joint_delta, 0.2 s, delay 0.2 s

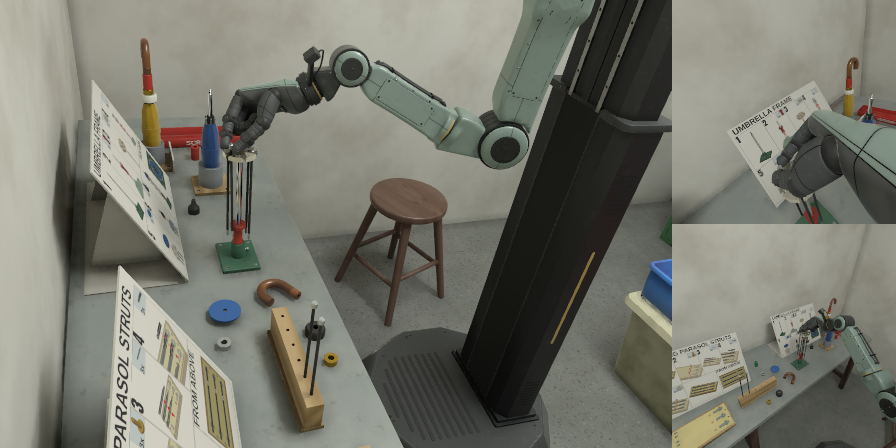R joints 15 -2 118 11 -60 54, 633 -58 279, 56 52 -64, 64 -77 -6, 1, tips 19 42 149, 22 69 151, 8 54 75, -13 52 68. Torso joints 735. Base. Camera 759 895 757, -29 -78 -55, -96 27 12

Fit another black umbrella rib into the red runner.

R498501522505476498510t500494500i499508499m500498508r500499506 B500500500
